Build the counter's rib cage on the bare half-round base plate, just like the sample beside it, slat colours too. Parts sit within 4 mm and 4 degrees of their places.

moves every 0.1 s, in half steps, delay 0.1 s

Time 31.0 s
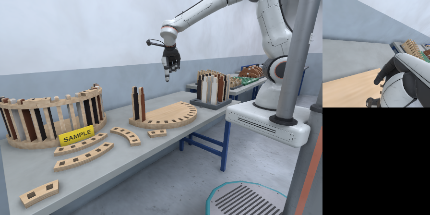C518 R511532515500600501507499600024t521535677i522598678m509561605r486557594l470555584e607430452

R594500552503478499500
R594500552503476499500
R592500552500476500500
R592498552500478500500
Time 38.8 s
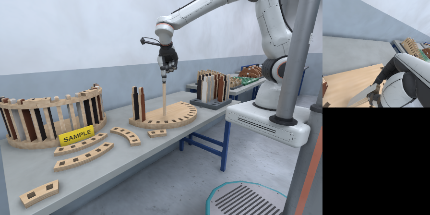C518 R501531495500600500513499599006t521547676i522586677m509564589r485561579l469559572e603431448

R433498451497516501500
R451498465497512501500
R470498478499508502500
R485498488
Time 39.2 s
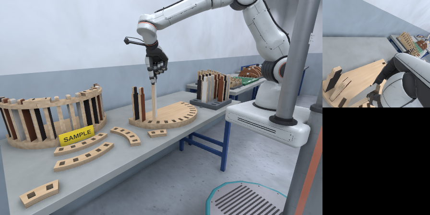C518 R488532485500600500525500597006t521547676i522586677m509564589r485561579l469559572e587439446

hold
hold
hold
hold
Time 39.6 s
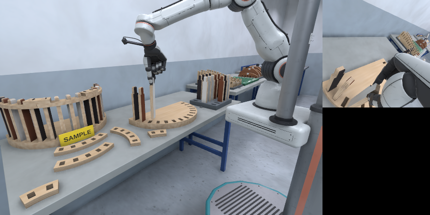C518 R486532484499600500525500597006t521547676i522586677m509564589r485561579l469559572e585441446

hold
R504498501
hold
R504498501
R504498501501502498500
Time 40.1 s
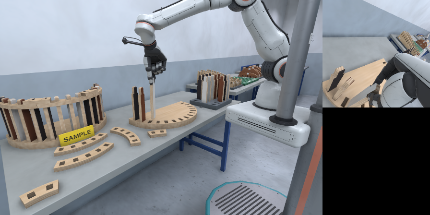C518 R486532485499600500525500597006t521547676i522586677m509564589r485561579l469559572e585441446

hold
R500498500500500500500
R496498500
R490502503
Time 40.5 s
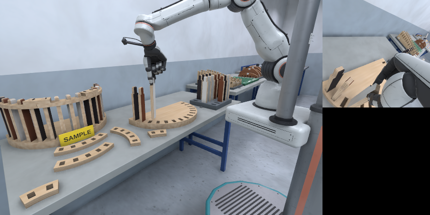C518 R486532485500600500526500597006t521547676i522586677m509564589r485561579l469559572e584441446

R485508505502500501500
R483512504503500499500
R486512503
R490512503502502501500
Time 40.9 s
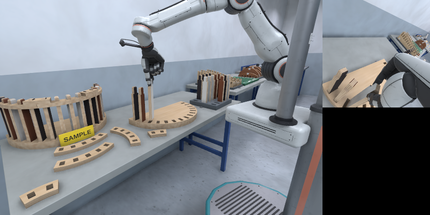C518 R483534486501600501526499597006t521547676i522586677m509564589r485561579l469559572e581444446

R494512504
R496512500
R500512500
R503510499
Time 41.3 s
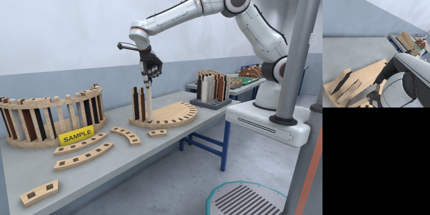C518 R481537486501600502527498596006t521547676i522586677m509564589r485561579l469559572e578446446

R504510500
R503512499
R502516501
R502516501
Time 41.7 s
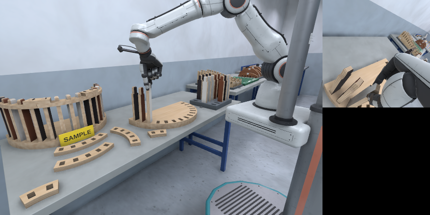C518 R481540486501600502527498596006t521547676i522586677m509564589r485561579l469559572e577447446

hold
hold
hold
hold
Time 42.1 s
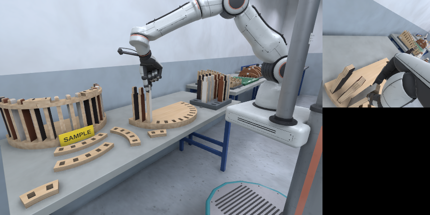C518 R481543486501600502527498596006t521547676i522586677m509564589r485561579l469559572e576447447

R503508499
R503516499t502520494i503481493
R503516499t501507498i501493498
R502510501t500499500i500501500
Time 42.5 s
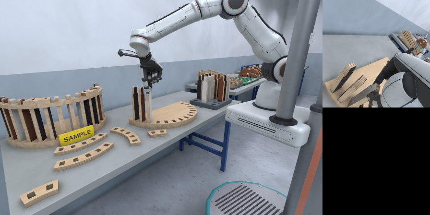C518 R481545486501600502527498596007t521547676i522586677m509564589r485561579l469559572e576448447

R504504501t500499500i500501500
R504502500t500498500i500502500
Rt500498500i500502500
Rt500494500i499506500m500499502r500499502l500499502
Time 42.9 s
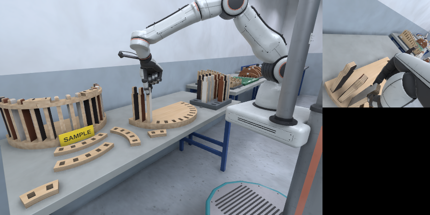C518 R481547486501600502527498596011t521544676i522589678m509564589r485561579l469559572e576448447

R502496501t500491500i499508500m500500503
Rm500498510r500497508l501497507
Ri500504500m500499507r500498505l501498504
Rm500497507r501496506l501498508
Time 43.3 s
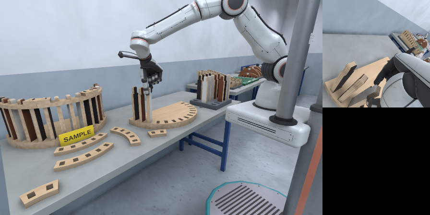C518 R481547486501600502527498596022t521536676i521597678m509562596r486558585l469557577e576448447

R503490499m500498505r501498505
R503472499m500499505r500498504l501499506
R503452499r500500503
R504434501m499501502r500501502
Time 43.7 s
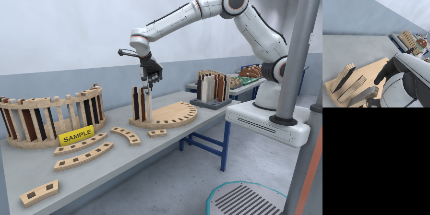C518 R481543486500600502527498596023t521535676i521598678m509560602r486556591l470555584e576447447

R514438508500496500500m499501502r500501502
R532456518500494500500
R551478534500490500500m500501502r499501501
R570492548500486500500m500501502
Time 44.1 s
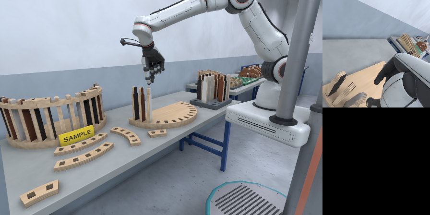C518 R485532489500600502523498597023t521535676i522598678m509560604r486556593l470555585e582443447

R583498557500484500500
R591500560500482500500m500501501
R592500562500482500500
R592500562502482501500
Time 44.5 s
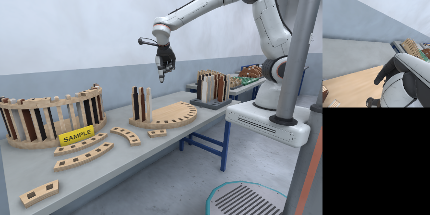C518 R503532502500600501510499600024t521535676i522598678m509561605r486557593l470555585e599433449

R590500562502482501500
R590498562503482499500
R592498562501482498500
R590500562500484500500
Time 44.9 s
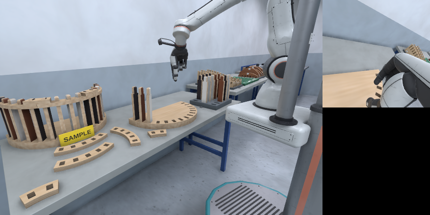C518 R522532516500600501495499600024t521535676i522598678m509561605r486557593l470555585e618427449

R590500562502484501500
R590498562503482499500
R589498564503482499500
R589500564502482501500
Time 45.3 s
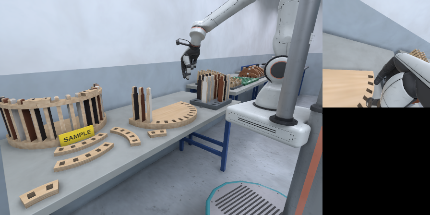C518 R542532530500600500481500598024t521535676i522598678m509561605r486557593l470555585e632425446

R590500562502482501500
R589498564503482499500
R584498560503484499500
R575500552502486501500
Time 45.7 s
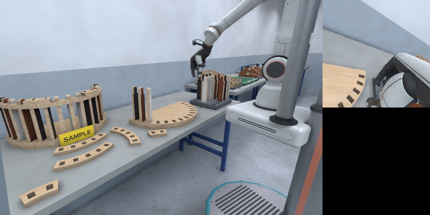C518 R562532544500600500467500594024t521535676i522598678m509561605r486557593l470555585e638425441

R567498549503486499500
R563498547503486499500
R564498545503486499500
R565498544501488498500
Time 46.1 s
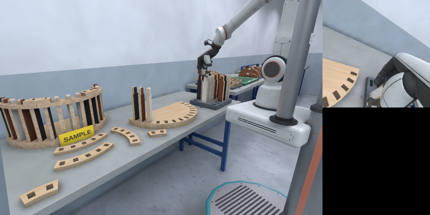C518 R577533555499600500457499590024t521535676i522598678m509561605r486557593l470555585e637425441

R568500547501486498500
R569500549502484501500
R574500553502484501500
R583498559501484498500
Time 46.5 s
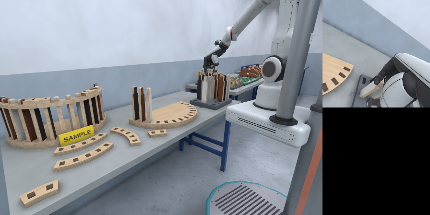C518 R592533565499600500447499585024t521535676i522598678m509561605r486557593l470555585e635425446

R587500563501482498500
R589500564503480499500
R584500560503482499500
R575500552501484498500
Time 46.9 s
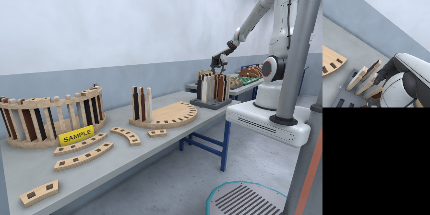C518 R611533579499600500436499577024t521535676i522598678m509561605r486557593l470555585e635426460

R559500542501488498500
R543500529501492498500
R524498515501496498500
hold
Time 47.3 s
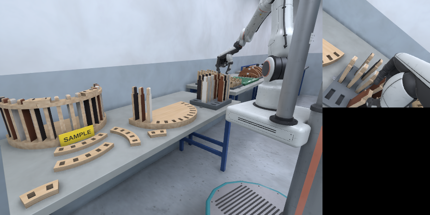C518 R623534588500600500429500571024t521535676i522598678m509561605r486557593l470555585e639429471

hold
hold
hold
hold
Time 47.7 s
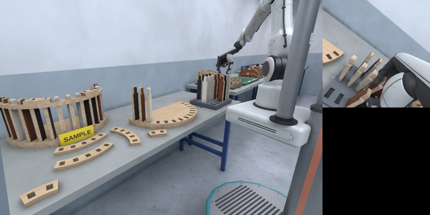C518 R623533588500600500429500571024t521535676i522598678m509561605r486557593l470555585e639430472

hold
R497500497
hold
R499498497
hold
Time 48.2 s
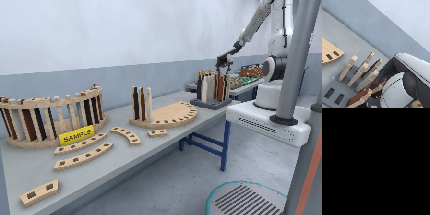C518 R623533588500600500429500571024t521535676i522598678m509561605r486557593l470555585e639430472

hold
R500514500i500499500
R500530500t500501500i500498500
R500540500t501510498i501490498m500500497r500500498l501501497
R500544500t500503500i499496500m500501500r500500501l501500500
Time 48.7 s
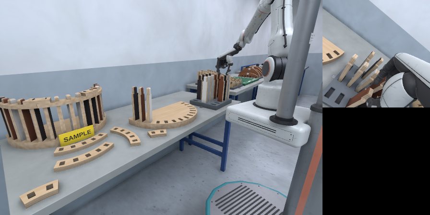C518 R623537588500600500429500571023t521535676i522598678m509561605r486557593l470555585e639430473

R501540498t500507501i500493501m500500501r500500501
R501530498t500506501i500493501l500500501
R501514498t500508501i500495500
Rt500503500i500495500
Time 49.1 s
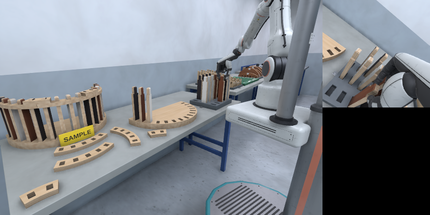C518 R623546588500600500429500571011t521543676i522590678m509561605r486557594l470555585e639432477

R501498498t500504499i501493498m500500499r500500499
Rt501514495i503482494m500500496r500501496l501501497
Rt502523492i504476491m500499495r500500496l501501496
Rt502522492i503479492m500500495r500500496
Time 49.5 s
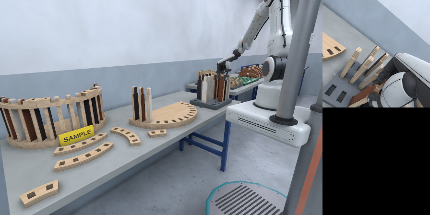C518 R623546588500600500429500571007t521545677i522585678m509562604r486557592l470556584e639432477

Rt503525492i504477492m500500495r500500496l501501496
Rt503525491i504476491m500500495r500501496
R499494497t503526491i505475490m500500496r500501496l501501497
R499480497i504476491m500500496r500501496l500501497
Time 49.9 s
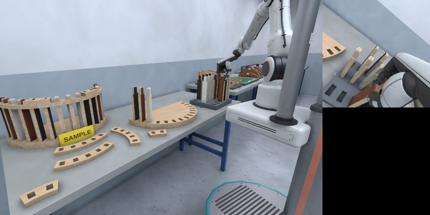C518 R623546588500600500429500571006t521546676i523585678m509562598r486557587l470557578e639432477

R501464496t503525492m500500496r500501496l500501497
R500442496m500500496r500501496l500501497
R496430492t503524492i503477491m500501496l500501497
R484438481500502500500r499502498
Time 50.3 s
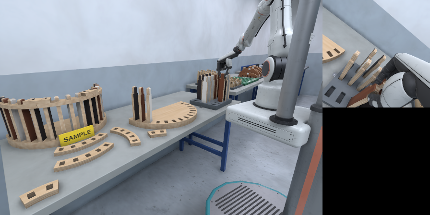C518 R623539588500600500429500571006t521546676i523585678m509562593r486559582l469559575e639430474

R468460466498506499500
R446482452498510499500t503523492i504478492m500501499r499502498l500500499
R431496440500512500500
R421500432500514500500
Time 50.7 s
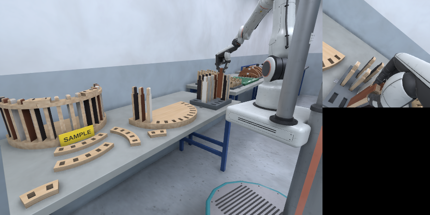C518 R616530581500600500433500574007t521546676i522585678m509563590r485560580l469560573e636427463

R418500429499516502500
R418500429499516502500
R420502427498516499500
R424500431498514499500
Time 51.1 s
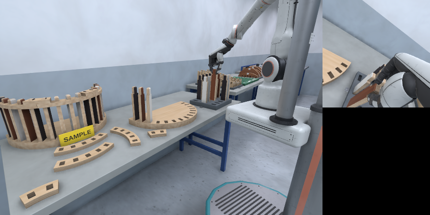C518 R598530567500600501442500582007t521546676i523585678m509564589r485561579l469560572e635425447

R428500436499514502500
R432500442499514502500
R432500442497514501500
R436500444497514501500
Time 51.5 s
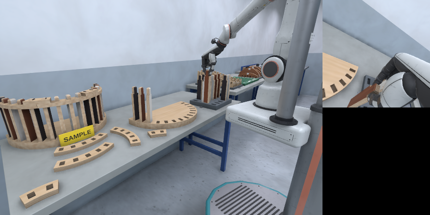C518 R581530552501600501451499587007t522546676i523585678m509564589r485561579l469560572e638425436

R436500444497514501500
R437500446497512501500
R431502440497514501500
R424502435497516501500
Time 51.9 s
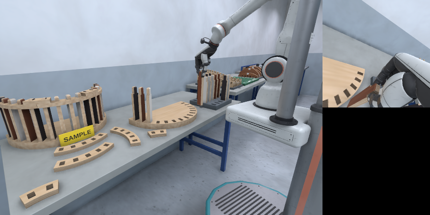C518 R566530540501600501460500592007t522546676i523585678m509564589r485561579l469560572e642426435

R421500432497516501500
R421500432497516501500
R420500434497516501500
R418502433497516501500
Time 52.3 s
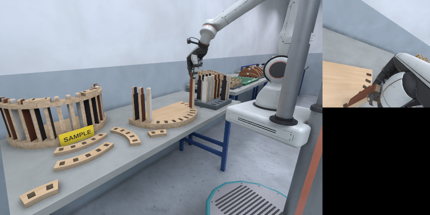C518 R548530525501600501472499596007t522546676i523585678m509564589r485561579l469560572e641425439

R419502431497516501500
R419500431497514501500
R420500434497514501500
R419500431496516499500
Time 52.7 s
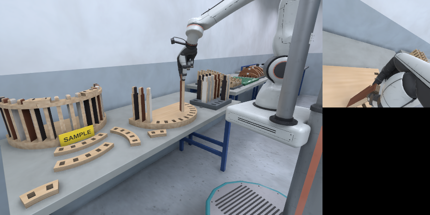C518 R530531510500600501484499599007t522546676i523585678m509564589r485561579l469560572e631425445

R419500431496516499500
R420500434497514501500
R427500438497514501500
R434500443496512500500
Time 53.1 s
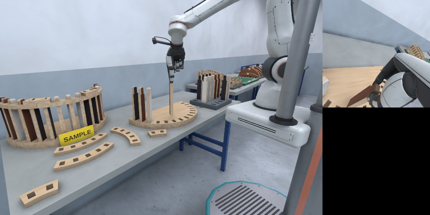C518 R511531494500600501496499600007t522546676i523585678m509564589r485561579l469560572e614428446

R448500457497510501500
R466498472497506501500
R484498485497502501500t504524492
hold
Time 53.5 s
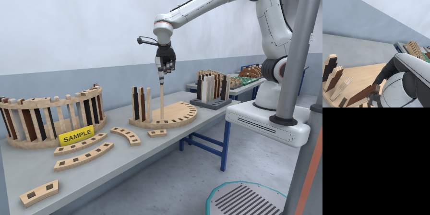C518 R499531484501600501505499600007t522546676i523585678m509564589r485561579l469560572e601432445

hold
hold
hold
hold
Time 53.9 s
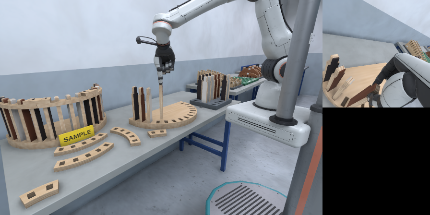C518 R499531483500600500505500600007t522546676i523585678m509564589r485561579l469560572e601432445

R505498504
hold
hold
hold
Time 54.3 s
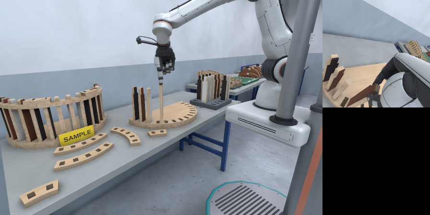C518 R499532484500600500505500600007t522546676i523585678m509564589r485561579l469560572e601432445

R496500499
R489502500
R487506501502502501500
R484510503
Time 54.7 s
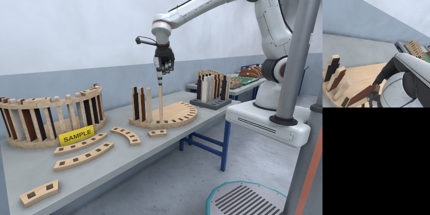C518 R497532484500600500505500600007t522546676i523585678m509564589r485561579l469560572e600432445

R485512501502500501500
R487512501
R491512501
R496512500
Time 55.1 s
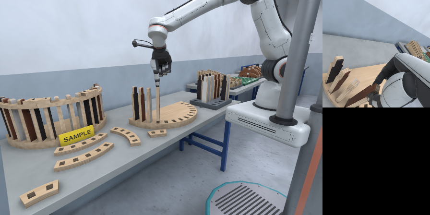C518 R494535484500600501505499600007t522546676i523585678m509564589r485561579l469560572e595434445

R500512500
R502510501
R504510501
R504512501
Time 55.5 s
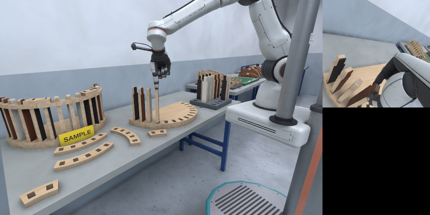C518 R493538484500600501505499600007t522546676i523585678m509564589r485561579l469560572e594435445

R502516501
R503516499
R503510499
hold
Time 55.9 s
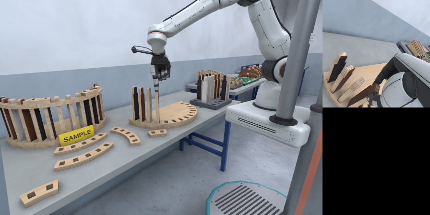C518 R493542484500600501505499600007t522546676i523585678m509564589r485561579l469560572e592436445

hold
R502506501
R502516501t502518495i502484495
R504518501t501506498i501494498
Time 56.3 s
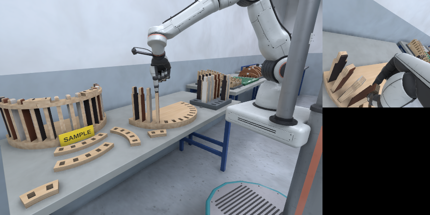C518 R493544484500600501505499600007t522546676i523585678m509564589r485561579l469560572e592436445

R504510500t500499500i500501500
R503504499t500499500i500501500
Rt500498500i500501500
Rt500498500i500502500
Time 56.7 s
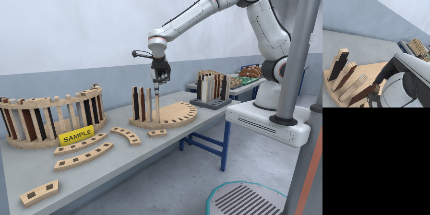C518 R493546484500600501505499600010t522544676i523587678m509564589r485561579l469560572e591437446

Rt500495500i499506500m500499502r500499502l500499502
Rt500491500i499510500m500501505
Rm500499506r500497509l501497507
Rt500496500m499499511r500498506l502496506
R502496501l501498507
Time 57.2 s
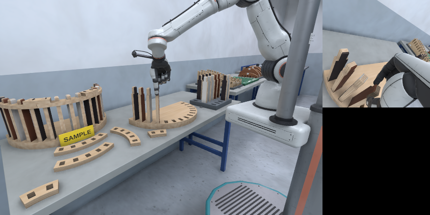C518 R493546484500600501505499600023t522536676i522596678m510564594r486559583l468558575e591437446

R502482501m499502505r500500503l501500505
R504462501m500500503
R506444502m500500503r500500503l501500503
R509434505r500500503
